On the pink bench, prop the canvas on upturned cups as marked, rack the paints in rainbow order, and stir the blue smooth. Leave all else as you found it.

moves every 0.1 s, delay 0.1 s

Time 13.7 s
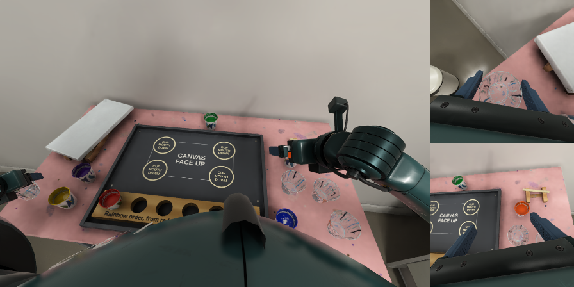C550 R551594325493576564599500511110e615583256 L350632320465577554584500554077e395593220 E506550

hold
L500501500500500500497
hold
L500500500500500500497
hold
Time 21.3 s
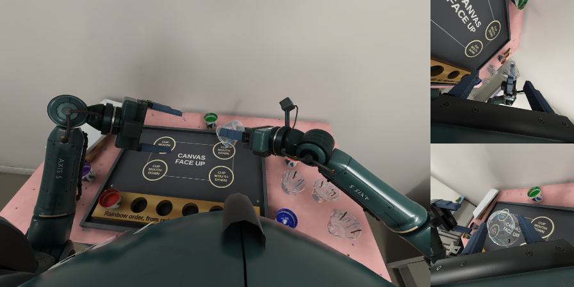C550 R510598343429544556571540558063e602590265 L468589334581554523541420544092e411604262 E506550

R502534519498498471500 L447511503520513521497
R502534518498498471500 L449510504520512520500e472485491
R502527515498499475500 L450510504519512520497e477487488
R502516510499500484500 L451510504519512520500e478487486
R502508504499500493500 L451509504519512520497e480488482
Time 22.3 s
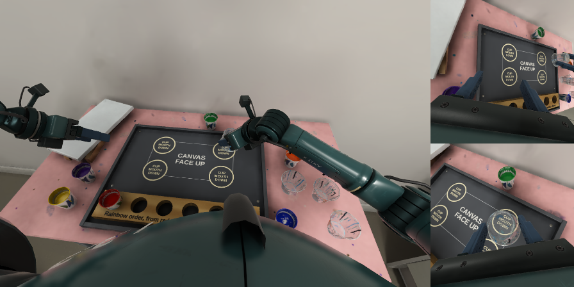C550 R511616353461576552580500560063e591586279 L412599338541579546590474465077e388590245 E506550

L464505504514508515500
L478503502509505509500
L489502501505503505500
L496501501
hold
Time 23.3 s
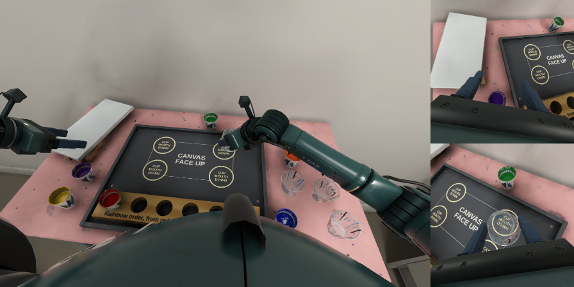C550 R510617354461576552580500560063e591586280 L398601339531576557588500452077e387590240 E506550

R491523512
R493524510
R495523506
R498519502
R500513500
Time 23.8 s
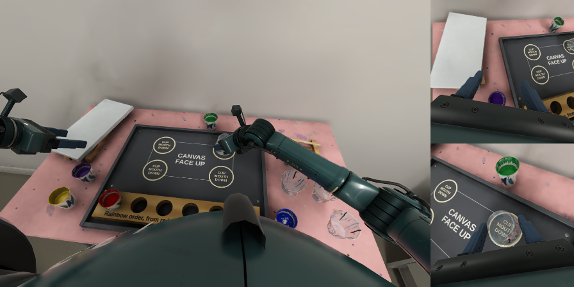C550 R507630359461577551580500560063e584589280 L398601339531576557588500452077e387590240 E506550

R500507500
R500503500500500500515
hold
hold
hold
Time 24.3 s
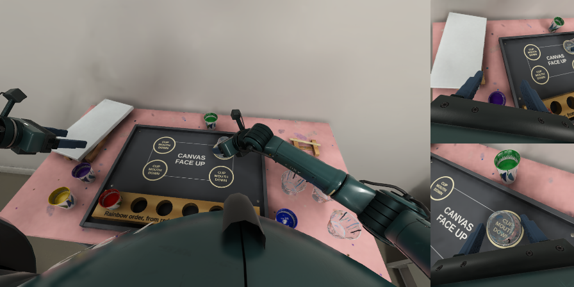C550 R507632359461576552580500560077e583590280 L398601339531576557588500452077e387590240 E506550

hold
hold
R501492499
R502482498
R507471494
R515466488499501499503
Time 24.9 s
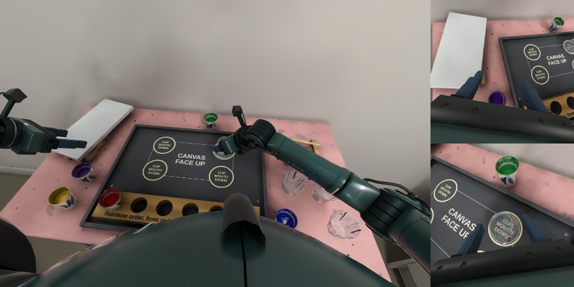C550 R508627358461576552580500560078e585589280 L398601339531576557588500452077e387590240 E506550

R527475479498503499500
R539489471498505499500
R550499464497506499500
R555503460497506498500
R555505459497506498500
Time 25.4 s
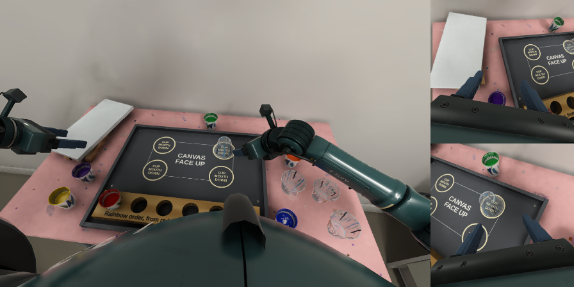C550 R531618341468579552585500553081e607585266 L398601339531576557588500452077e387590240 E506550

R553504461497506499500
R551504463497506499500e539472458
R548504465497506498500
R534503475498504498500
R519502486498502499500
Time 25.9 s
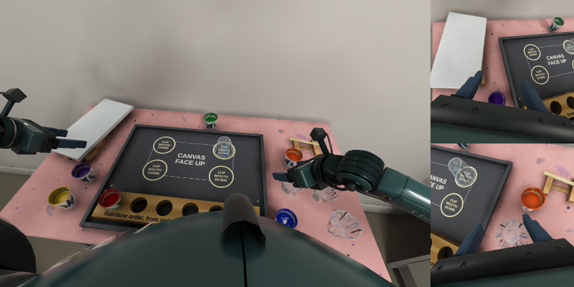C550 R555620323476582551590500544081e624573247 L398600339531576557588500452077e387590240 E506550

R508501495499501500500
R502500499
hold
hold
R499506503
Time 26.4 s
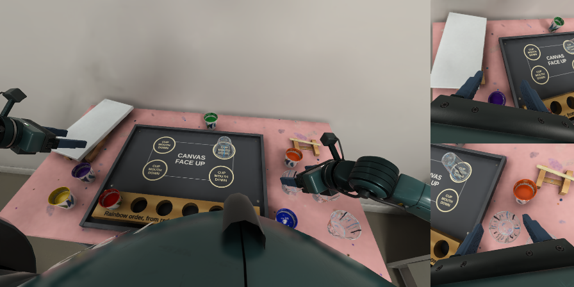C550 R559620321476583551590500543081e627569242 L398600339531576557588500452077e387590240 E506550

R498512505
R497520507
R497527508499501500497
R498525506
R499518502500500500497
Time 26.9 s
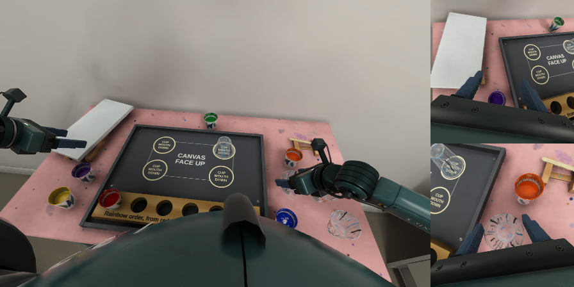C550 R557630324476583550591500542078e624574244 L398600339531576557588500452077e387590240 E506550

R500510500
R500505500500500500497
hold
R500500500500500500497
hold
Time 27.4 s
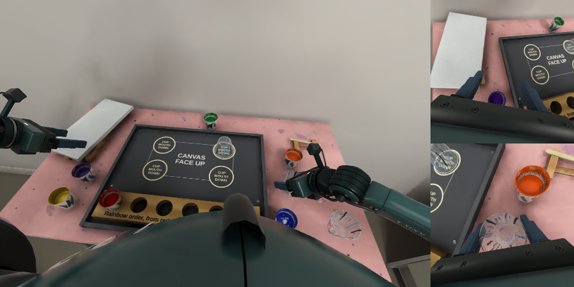C550 R557634325476583550591500542070e623577244 L398600339531576557588500452077e387590240 E506550

R500499500500500500497
hold
R500500500
R500499500 L501499500
R500492500 L510497499500501497500
R499484500 L523494499500502492500e508508503
R497475500498502502500 L540490498500502487500
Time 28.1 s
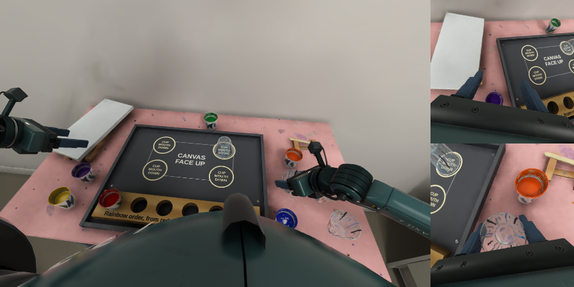C550 R557630325476583550591500542068e623576244 L403599339536574556587495451077e389591241 E506550

R494468501495504506500 L556485497501503482500
R488470501491508513500 L566482496501504479500
R482475501487512520500 L569481496500505477500e524519508
R479479502485513522500 L568481496500505477500e528520509
R478481502484513522500 L566481496501504478500e530520507
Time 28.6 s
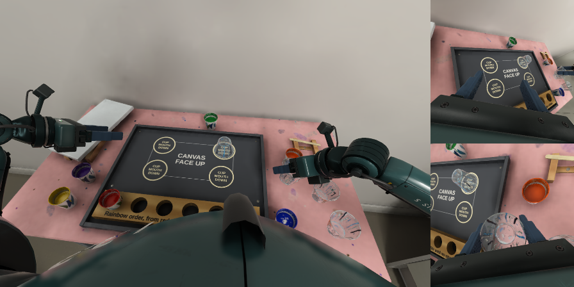C550 R550616325461583539592532523068e623574249 L438590337566554553575463445077e400601244 E506550

R478482502484513522500 L565480495501504479500e532519506
R479481502485513522500 L564480495500504479500e535518506
R478479502485514523500 L563480496500504479500e538517505
R477479503484514524500 L563480496501504478500e542516503
R477479503484514524500e494507504 L565480495501504477500e547515501
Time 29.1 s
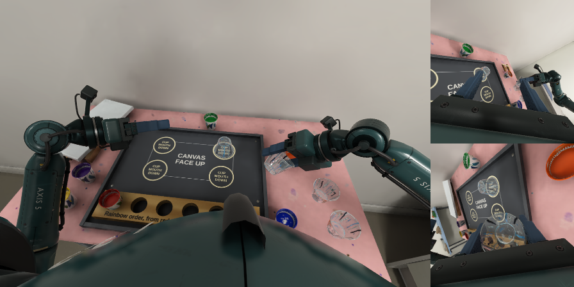C550 R537604326435571529570570485068e619578252 L474579335585522548550438439077e420610247 E506550

R479480503484513522500 L566479495500504477500e551512499
R480479504485513522500 L562479495501504479500e551508497
R480479504485513522500 L554483496501504482500e546504496
R480479504485513522500 L538488497500503487500
R480479504485513522500 L523493498500501492500
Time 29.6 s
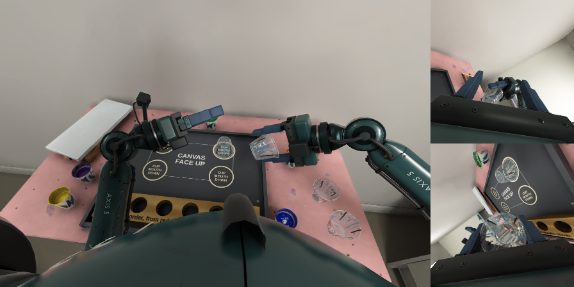C550 R527594328418550529533581452068e616582253 L503570333591491541521426436077e442614247 E506550

R480479505485513522500 L510497499500500496500
R480479505485513522500
R481479505485513522500
R483480505486513520500
R488485504490509515500
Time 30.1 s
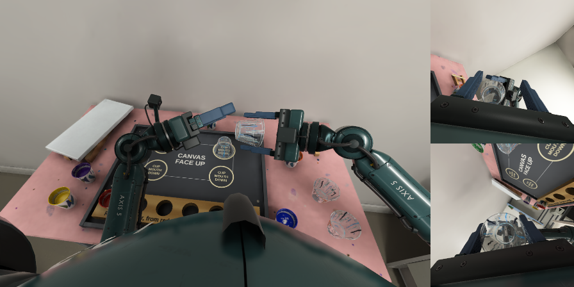C550 R516581331412522541481565426068e609590252 L507568332590486541517425436077e447614246 E506550

R493492501494505509500
R498496501
R499499500500501501500
R500500500
hold
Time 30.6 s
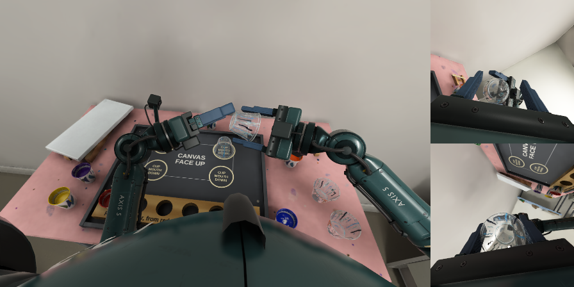C550 R514579331412516545472559424068e608592251 L507568332590486541517425436077e447614246 E506550

L501501500500500500497
L506504498
L512507495e497500495
L519510493500501499497e493500494
L523512493e499500494
L521510495500500500497e499500497
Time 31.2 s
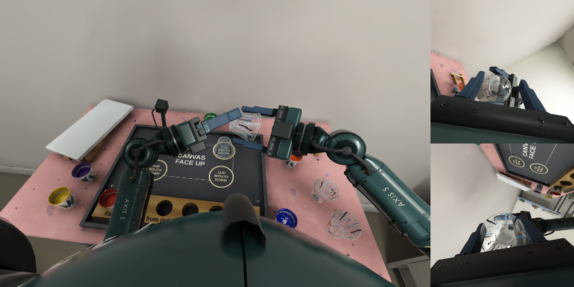C550 R514579331412516545472559424068e608592251 L513572330590485540516425436071e447614243 E506550

L515506497e494500502
L507503498500500500497e494500503
L502501499
L502500499500501500497
hold
